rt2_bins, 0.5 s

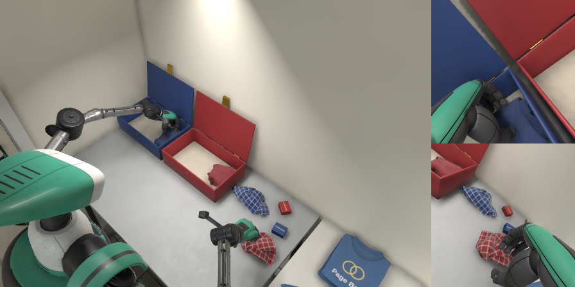R 459 -302 136, -1 1 -100, 100 0 -1, 36, tips 15 21 124, 21 72 125, 4 72 126, -13 73 122, -27 75 109. L 705 330 70, -3 0 -100, -100 2 3, 41, tips 15 -19 124, 21 -75 126, 4 -75 126, -12 -75 121, -28 -77 109. Base. Camera 0 -621 1205, 50 47 -73, 67 -74 -1

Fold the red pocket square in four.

0 128 128 128 128 128 128 159 128 128 128 128 128 128 128 128 128 128 128 128 128 128 128 125 128 162 130 125 128 148 128 128 128 128 128 128 128 128 128 128 128 128 128 128 128 128 128 128
